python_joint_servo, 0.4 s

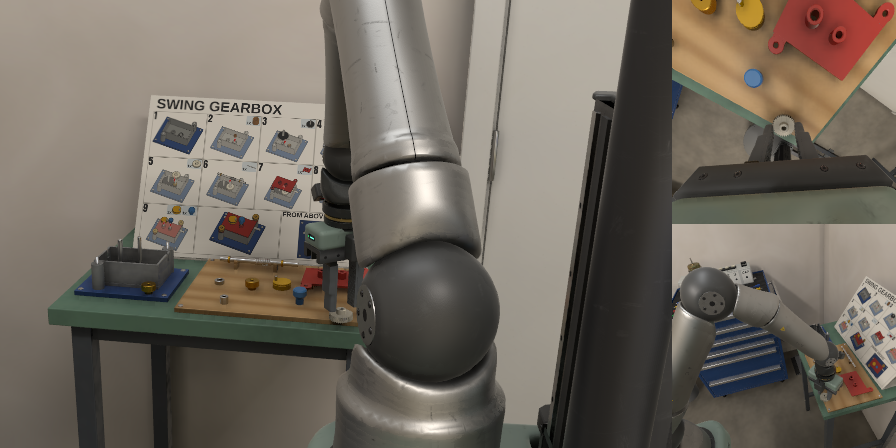R joints 73 35 -10 110 10 36 -33, 117 -482 29, 0 0 -100, -83 -55 0, 30. Torso joints 542. Base. Camera 103 604 502, 2 -95 -31, -100 -4 4
arm.servo_j([1.268, 0.616, -0.181, 1.916, 0.181, 0.624, -0.580])
arm.gripper.move(0.030)
torso.move(0.542)
base.move(0.000, 0.000, 0.000)

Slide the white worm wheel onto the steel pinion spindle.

arm.servo_j([1.272, 0.632, -0.176, 1.917, 0.186, 0.607, -0.583])
